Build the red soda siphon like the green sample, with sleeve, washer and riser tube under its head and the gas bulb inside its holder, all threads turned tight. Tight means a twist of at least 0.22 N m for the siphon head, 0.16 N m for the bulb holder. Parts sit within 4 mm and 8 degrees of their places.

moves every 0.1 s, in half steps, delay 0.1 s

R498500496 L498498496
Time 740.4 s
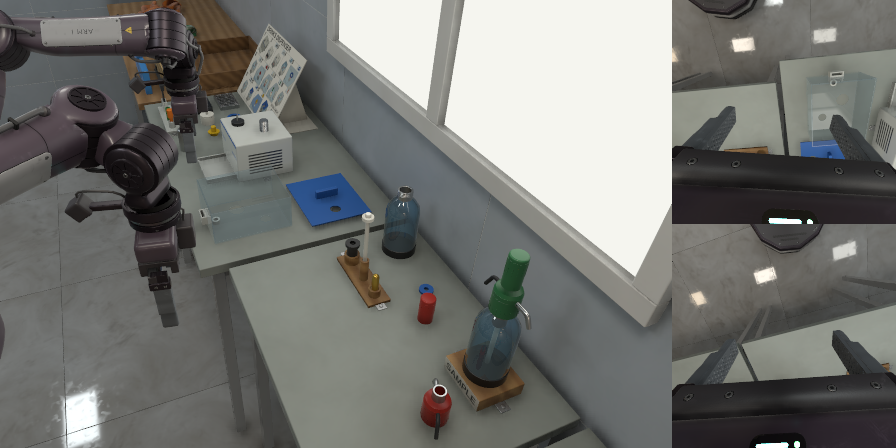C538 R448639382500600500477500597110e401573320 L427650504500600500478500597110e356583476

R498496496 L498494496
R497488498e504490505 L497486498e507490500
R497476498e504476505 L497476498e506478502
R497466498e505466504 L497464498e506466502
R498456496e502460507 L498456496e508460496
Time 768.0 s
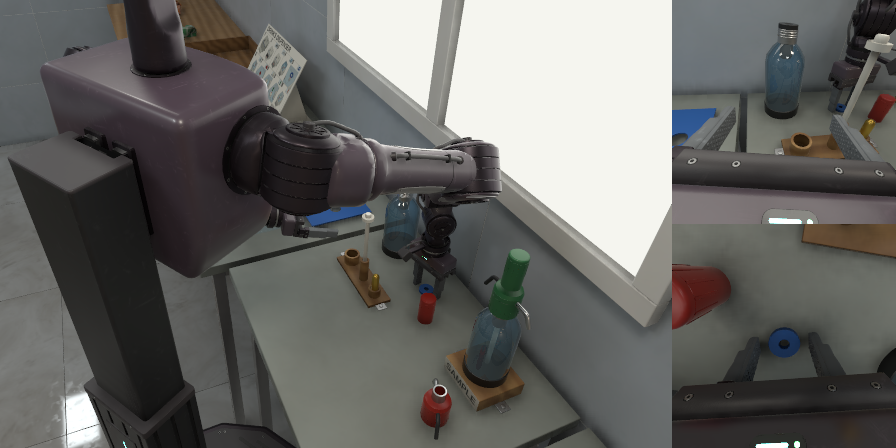C538 R564734484500600500440500580056e558614428 L505703515596521520520500402110e389636520

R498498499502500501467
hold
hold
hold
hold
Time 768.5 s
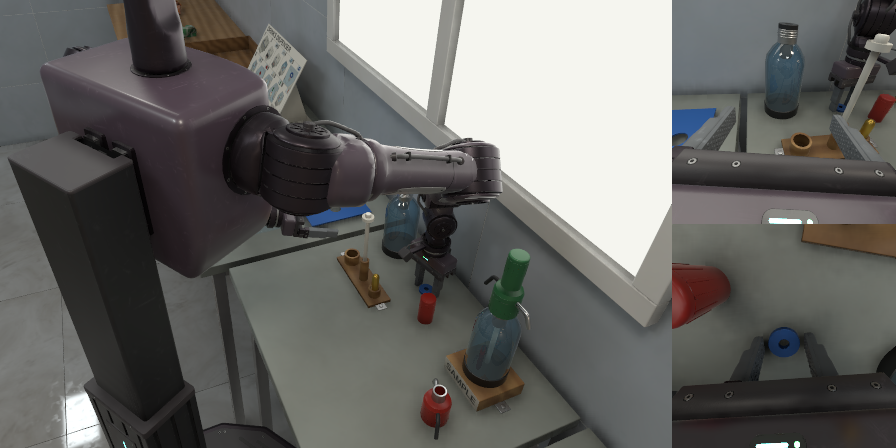C538 R564734484500600500440499580035e558614427 L505703515596521520520500402110e389636520

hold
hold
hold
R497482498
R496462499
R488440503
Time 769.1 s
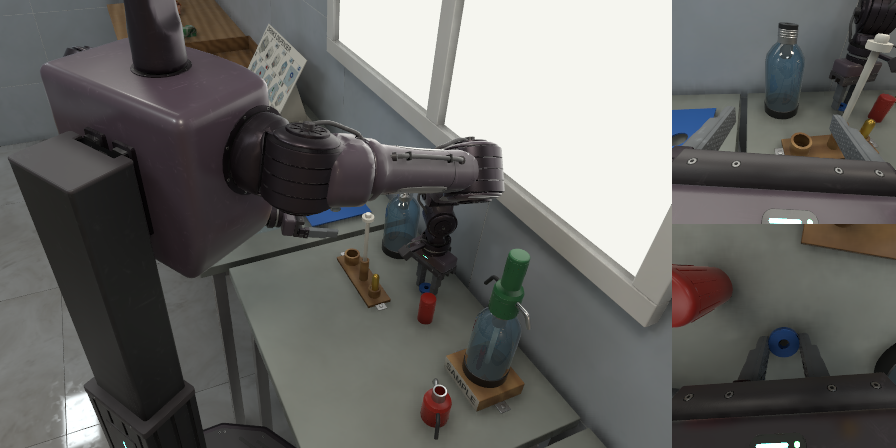C538 R564730484500600501440499580034e559612426 L505703515596521520520500402110e389636520

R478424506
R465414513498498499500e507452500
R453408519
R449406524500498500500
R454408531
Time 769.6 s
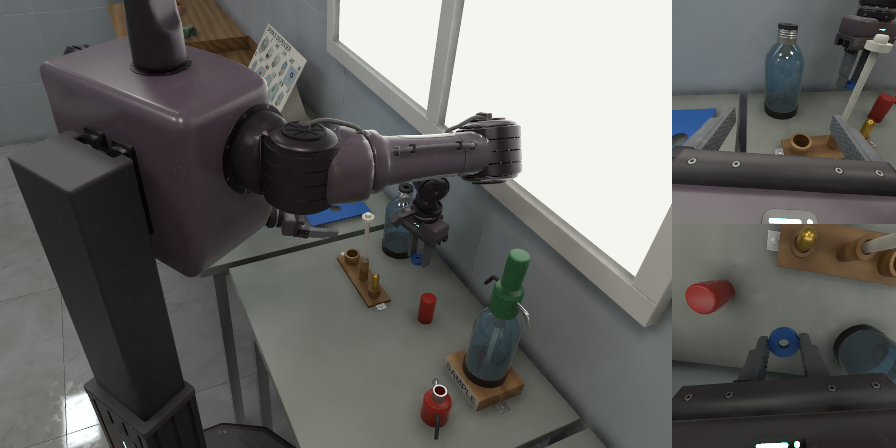C538 R554707488500600501439500579034e562600424 L505703514596521520520500402110e389636520

R465410543
R473414555499498502500e478460549 Le503502500
R485420566
R493424575500498500500
R500430580
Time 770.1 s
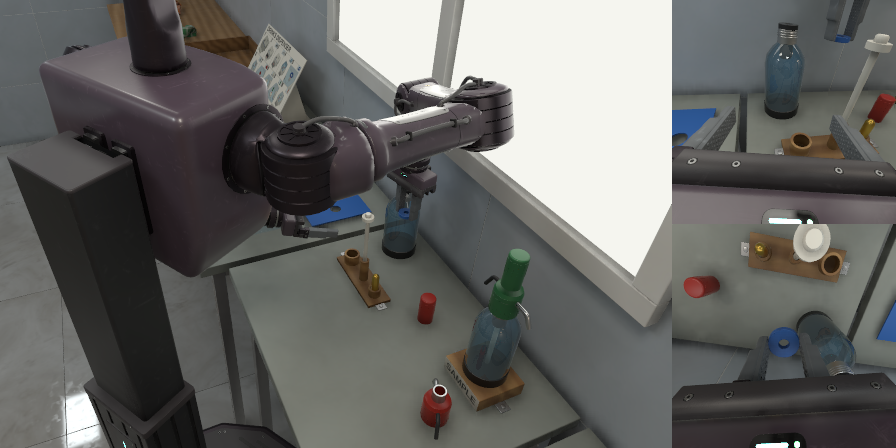C538 R548684504499600500438500578034e557590435 L505703515596521520520500402110e389636520

R506436582
R509446572
R508456559500498500500e441482561
R507470538e449482547
R503480522e464488531
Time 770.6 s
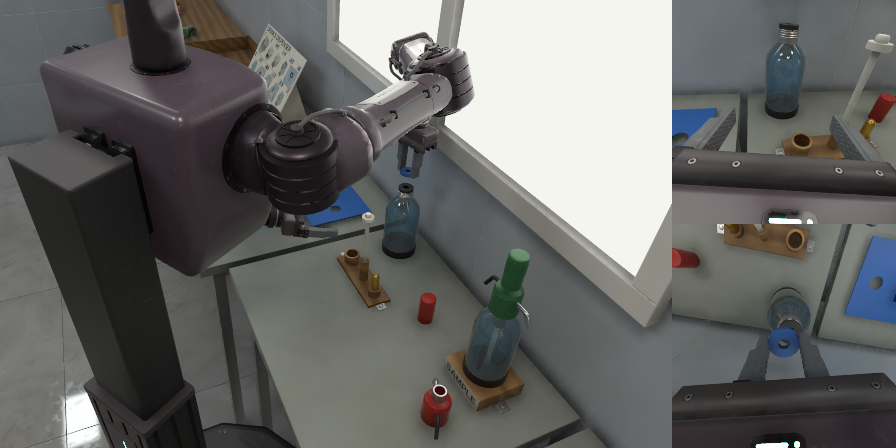C538 R550671523499600500437500578034e543584450 L505703515596521520520500402110e389636520

R502490507501500498500
hold
hold
hold
hold
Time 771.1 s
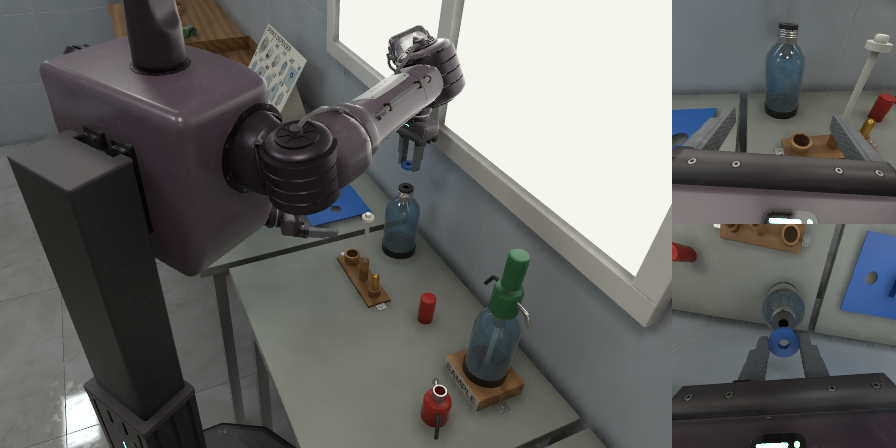C538 R550670524500600500437500578034e542583452 L505703515596521520520500402110e389636520

hold
hold
hold
R499500494
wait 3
R498508496
R499520494
R499534494
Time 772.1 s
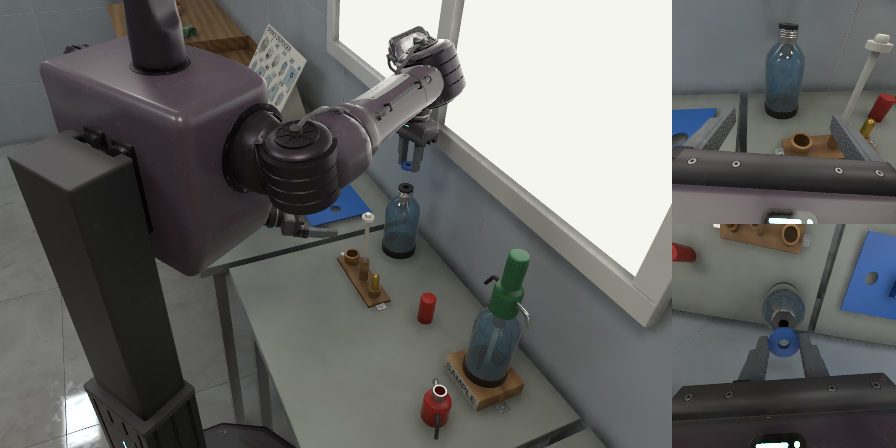C538 R550672524500600500437500578034e542585452 L505703515596521520520500402110e389636520

R501540496
R500540497
R498536496
R498528496
R500520497500500500512
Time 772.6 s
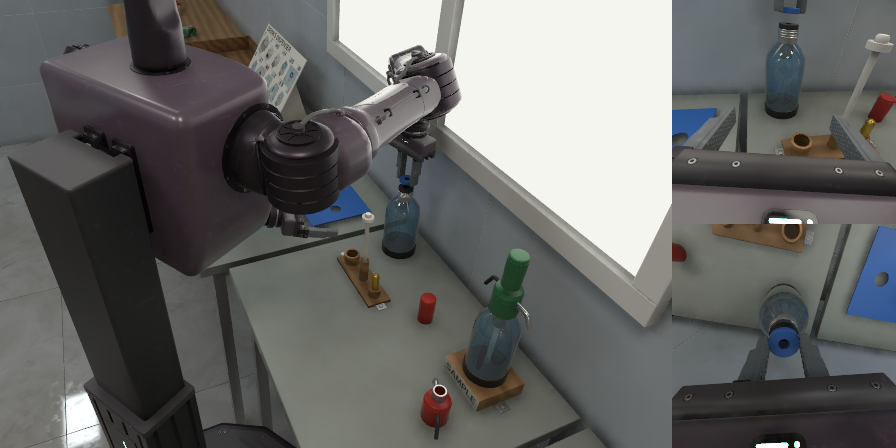C538 R550682524500600500437500578034e541591453 L505703515596521520520500402110e389636520

R500510497
hold
R499498494
hold
hold
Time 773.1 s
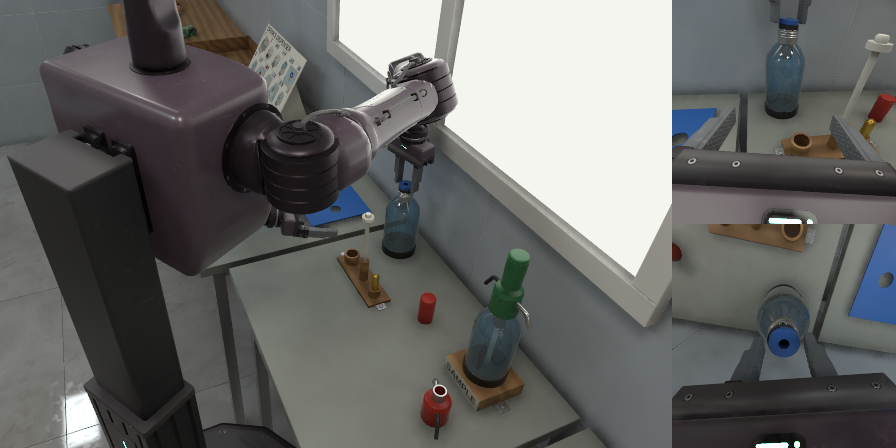C538 R550684524500600500437500578046e541592453 L505703515596521520520500402110e389636520

hold
hold
R499482494
R496466492500498500500
R484458475500488500500
R467458455500478500500e535458461
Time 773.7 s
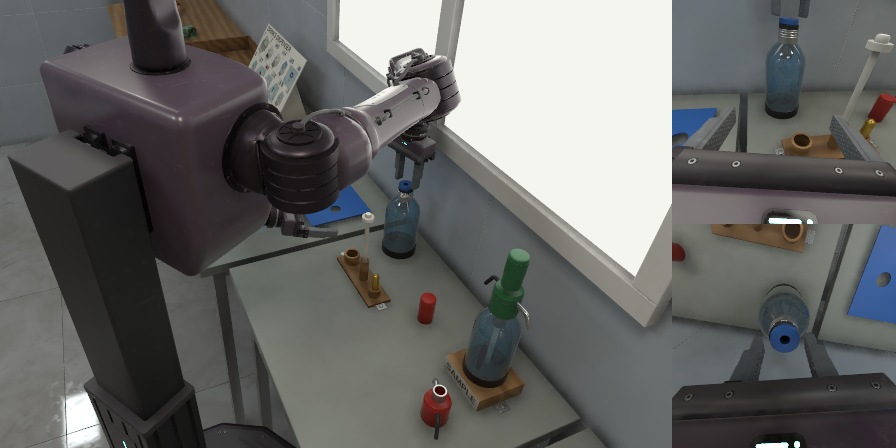C538 R550680523500600500436500577046e543588451 L505703515596521520520500402110e389636520

R452474431500470500500
R438492416500468500500
R432500411500468500500
R432500414500468500500
R441500425499470502500e521490466
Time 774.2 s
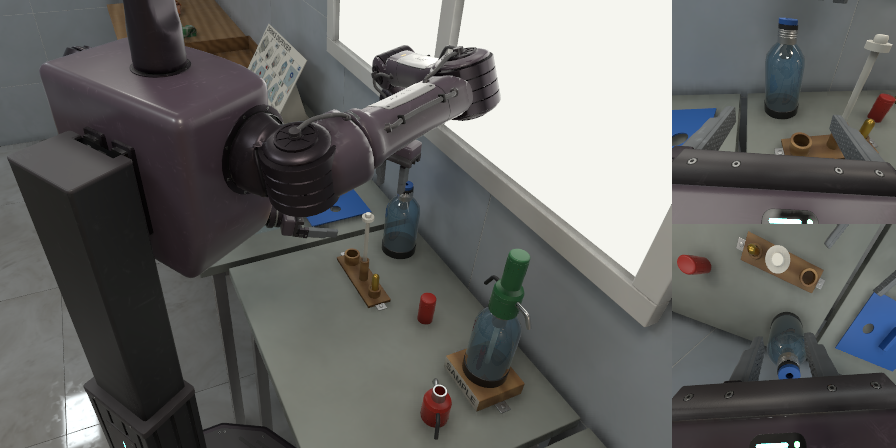C538 R535676504500600501417500556046e556582435 L505703514596521520520500402110e389636520

R451500438499476502500
R465502456500484500500
R479502472500490500500
R491498486
R496498495
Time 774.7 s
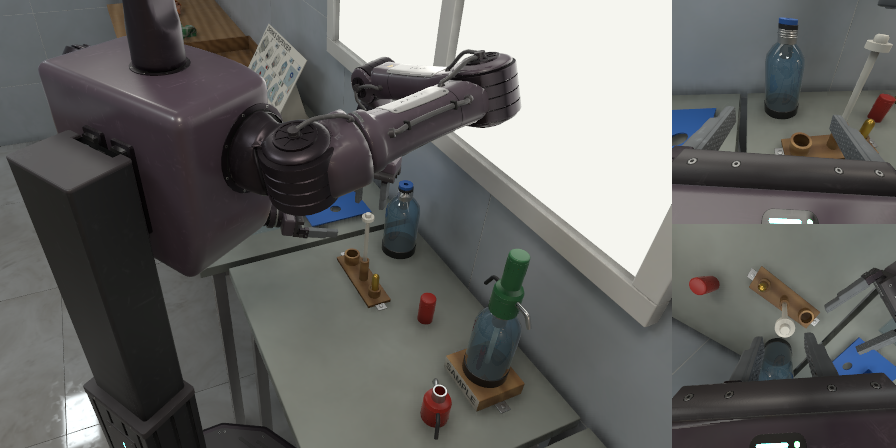C538 R525676491500600501409500541046e559581430 L505703514596521520520500402110e389636520

hold
hold
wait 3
R500500500
hold
hold
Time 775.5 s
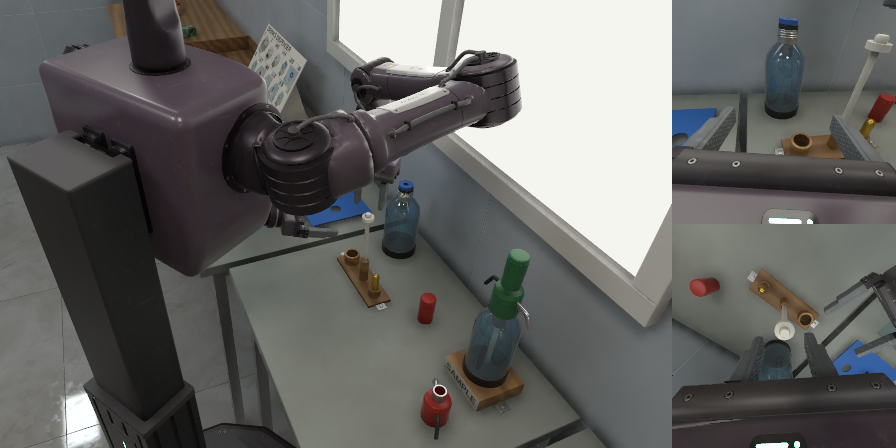C538 R525676491500600501409500541046e558581430 L505703515596521520520500402110e389636520

hold
R500508497
R500520497
R498532499
R498536499
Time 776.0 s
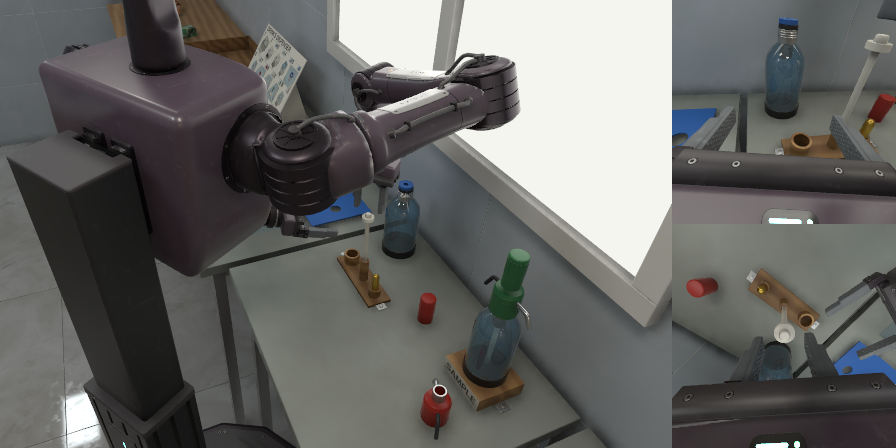C538 R525680491500600500409500541046e558583431 L505703515596521520520500402110e389636520

R500532497
R500522497500500500500
hold
hold
R498498499500500500469
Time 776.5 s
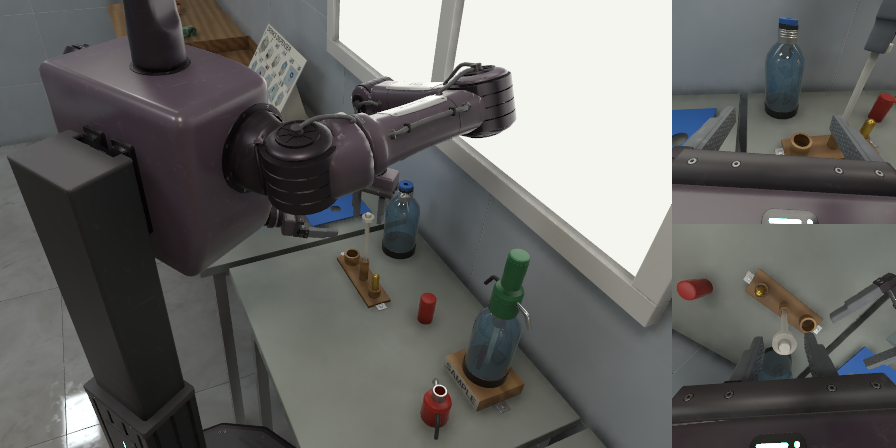C538 R525685491500600500409500541046e558586432 L505703515596521520520500402110e389636520

hold
hold
hold
hold
hold
hold
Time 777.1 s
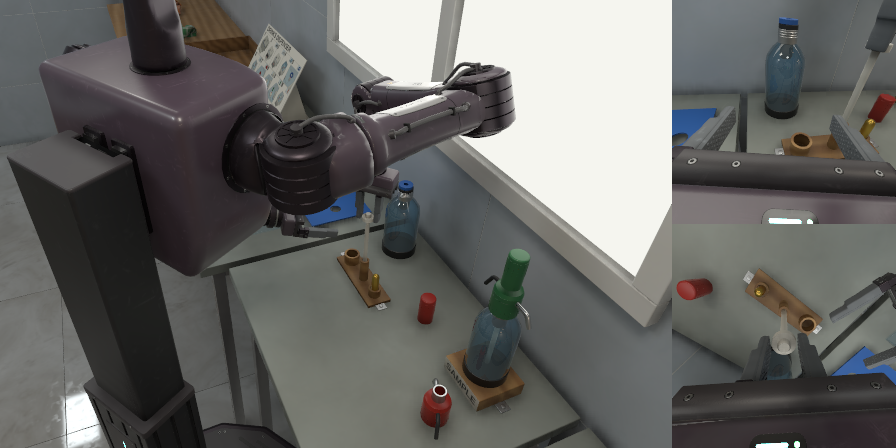C538 R525685491500600500409500541026e558586432 L505703515596521520520500402110e389636520

hold
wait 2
R500486497
R500470497e497482500
R500450497e497472498
R500434497e495460494
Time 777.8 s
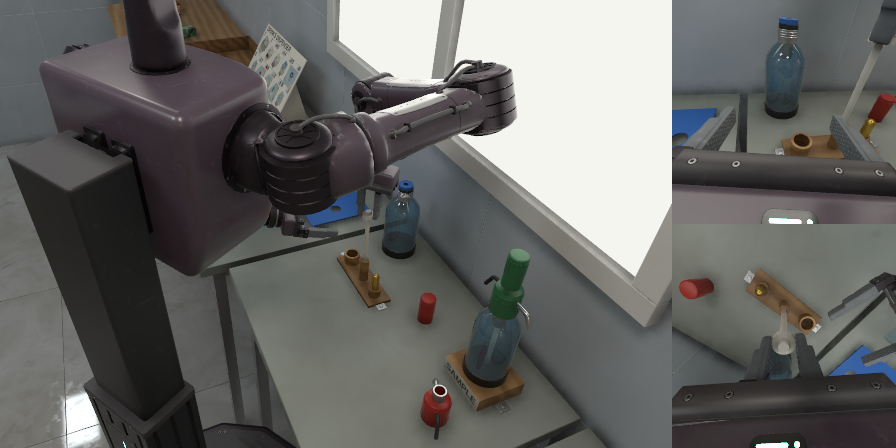C538 R525681491500600500409500541026e558582431 L505703515596521520520500402110e389636520

R498418499500504500500e489440492
R502406501500510500500e487438490
R510404513500516500500e479434494
R522410527500522500500e472438504
R533420543498524499500e464442515
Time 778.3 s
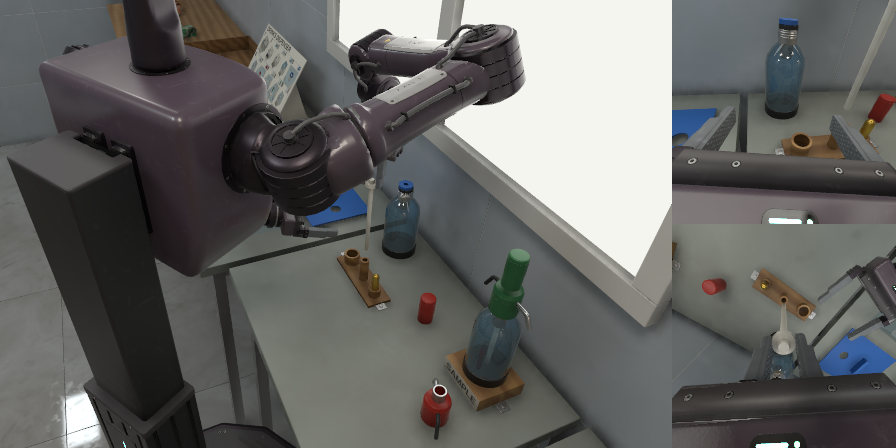C538 R527658494500600500413500549026e554565428 L505703514596521520520500402110e389636520

R540428553500524500500e462458527
R544434558500524500500e462472534
R547438558500526500500e453470539
R548442559500524500500e445476549
R549448562501524498500e444492558
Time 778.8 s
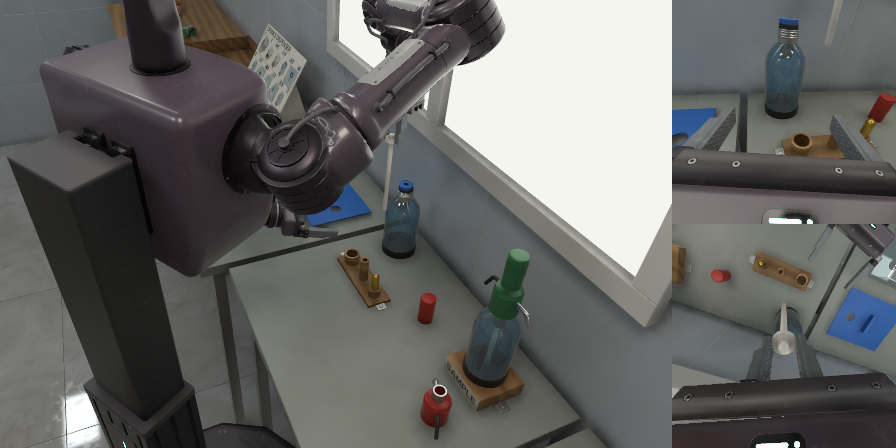C538 R539639509500600499427500568026e542555437 L505703515596521520520500402110e389636520

R545464557501522498500
R540478550500518500500
R532490537500512500500
R520498523501508498500
R510500507
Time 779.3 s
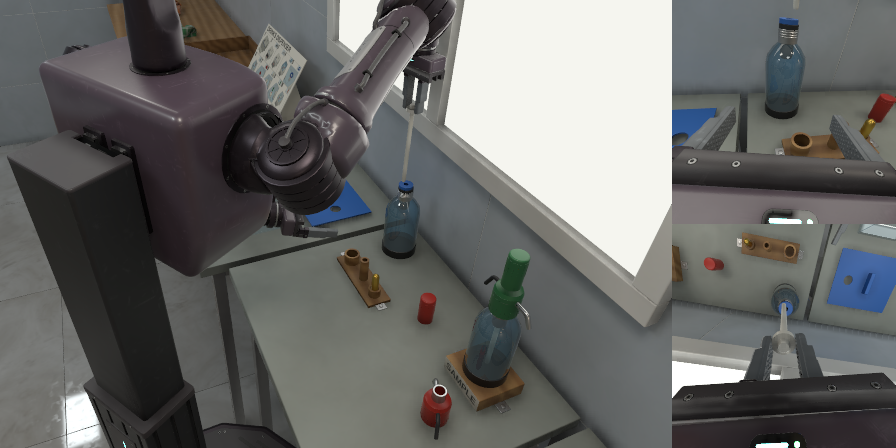C538 R549632524500600499439501579026e530559450 L505704515596521520520500402110e389636520

hold
hold
R499500494
hold
R498506496
